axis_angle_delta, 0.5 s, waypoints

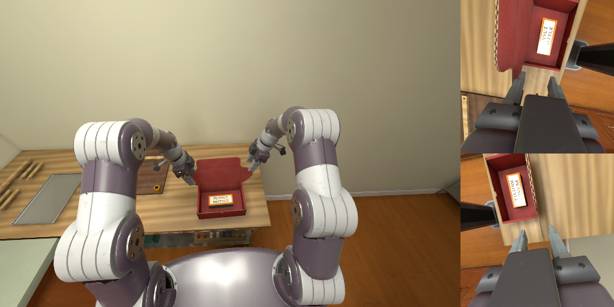R 501 -147 232, 1 34 -94, 100 -1 0, 45. L 457 122 230, 0 -24 -97, -100 0 0, 48. Base. Camera 21 -7 848, 67 -6 -74, -9 -100 0

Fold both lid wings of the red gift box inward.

right position: 0.6 0.4 -0.2; rotation: 0.71 -0.43 0.55 0.5
left position: 5.0 1.9 -0.2; rotation: -1.00 0.01 0.06 5.3; gripper: 4.5
base: 0.0 0.0 0.0
